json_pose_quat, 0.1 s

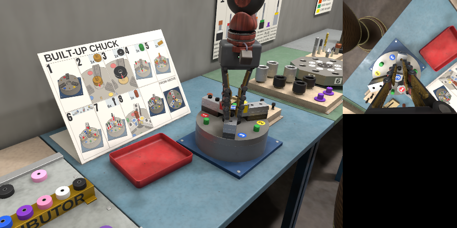R 409 276 153, 0 0 -100, 53 85 0, 17. Camera -93 780 507, 75 -47 -47, -53 -85 1
{"arm": {"position": [0.409, 0.276, 0.153], "rotation": [0.000, -0.274, -0.962, 0.000], "gripper": 0.017}}

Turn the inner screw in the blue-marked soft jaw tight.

{"arm": {"position": [0.407, 0.271, 0.152], "rotation": [0.001, -0.016, -1.000, 0.001], "gripper": 0.009}}
